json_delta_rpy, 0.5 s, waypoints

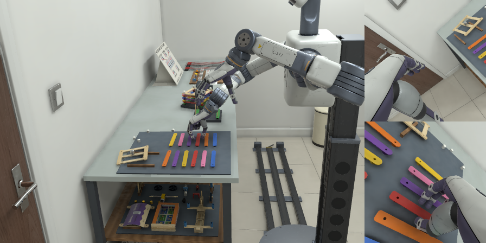R 523 -59 30, 0 0 -100, 100 10 0, 24, tips 15 28 124, 24 66 126, 6 67 125, -10 40 66, -21 39 60. L 374 388 368, 0 0 -100, -100 0 0, 96, tips 15 12 123, 21 -106 124, 4 -106 125, -13 -107 122, -28 -104 102. Base. Camera 236 1556 761, 20 -91 -37, -98 -20 -6

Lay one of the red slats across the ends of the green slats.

{"right": {"position": {"x": -0.4, "y": 0.9, "z": -9.0}, "thumb": {"thumb_x": -0.5, "thumb_y": -0.8, "thumb_z": -0.6}, "index": {"index_x": 0.0, "index_y": -0.1, "index_z": 0.2}, "middle": {"middle_x": 0.0, "middle_y": -0.2, "middle_z": 0.8}, "ring": {"ring_x": 0.0, "ring_y": -0.1, "ring_z": 0.0}, "little": {"little_x": 0.2, "little_y": 0.0, "little_z": 0.5}}, "left": {"position": {"x": 0.0, "y": 0.1, "z": -0.1}}, "base": {"forward": 0.0, "left": 0.1, "turn_left": 0.0}}
